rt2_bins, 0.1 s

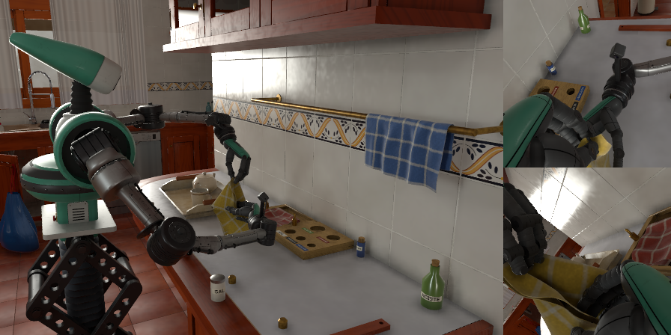R 454 -77 128, -54 84 0, 84 54 -1, 17, tips 15 31 125, 21 63 125, 4 63 125, -12 64 122, -28 66 109. L 461 -72 225, -32 -16 -93, -63 78 8, 0, tips 19 -50 120, 22 -61 127, 4 -50 122, -13 -50 122, -27 -52 109. Base. Camera -90 -1316 591, 43 87 -23, 89 -45 -1

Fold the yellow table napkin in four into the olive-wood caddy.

0 128 128 128 128 128 128 236 128 129 128 128 127 128 128 127 128 128 127 128 128 127 128 128 128 128 128 128 128 255 128 128 128 128 128 128 128 128 128 128 128 128 128 128 128 128 128 128
